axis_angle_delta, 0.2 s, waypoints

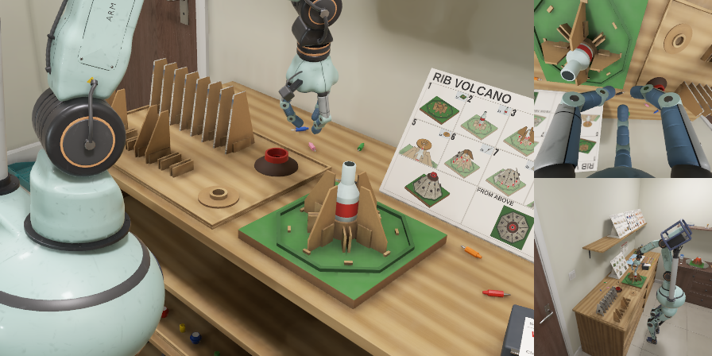R 424 -72 1041, 17 14 -98, 27 94 18, 26, tips 0 -21 146, 18 10 147, -18 10 146. Base. Camera -453 -856 1567, 61 63 -49, 73 -69 3

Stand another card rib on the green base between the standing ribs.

position: -0.6 4.8 -0.6; rotation: -0.21 -0.23 0.95 23.2; gripper: 2.6; thumb: 0.0 0.0 0.0; index: 0.0 0.0 -0.1; middle: 0.1 0.0 0.0
base: 0.0 0.0 0.0
